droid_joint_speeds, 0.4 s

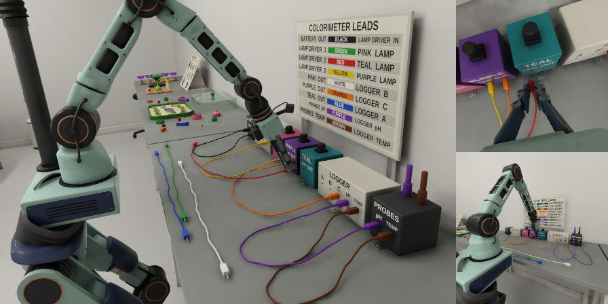R joints 5 31 2 109 -1 15 -1, 615 -25 846, 42 -1 -91, -2 -100 0, 13. Torso joints 282. Base. Camera 161 -967 1266, 25 91 -33, 95 -29 -7

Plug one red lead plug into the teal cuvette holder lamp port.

[0.05, 0.07, 0.03, -0.11, 0.00, 0.04, -0.04, 1.00, 0.000, 0.000, 0.000, 0.000]
